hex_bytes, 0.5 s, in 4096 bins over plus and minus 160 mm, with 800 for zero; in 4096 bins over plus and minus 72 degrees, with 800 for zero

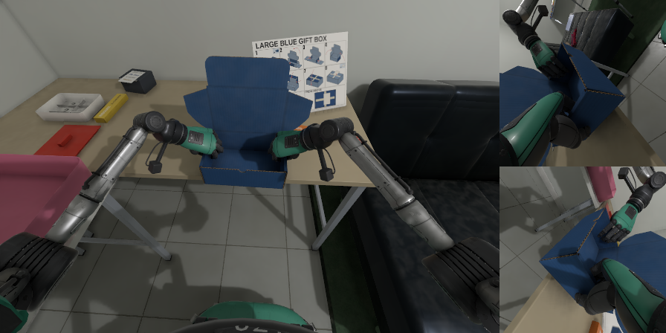R 105 473 438, 7 89 45, -100 5 7, 4, tips 16 38 124, 21 57 125, 4 57 124, -12 56 122, -27 55 109. L -135 470 452, 0 88 47, -100 -3 7, 4, tips 16 -38 123, 21 -56 126, 4 -58 123, -13 -57 121, -27 -56 109. Base. Head 3 45. Camera 1332, 0 76 65, 100 1 0

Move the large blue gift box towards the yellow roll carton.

957B9B6727BC7FA78AFFF800800800800800800800800800800800800800800800A56BA463F7BE805789FFF800800800800800800800800800800800800800800800800800800800800
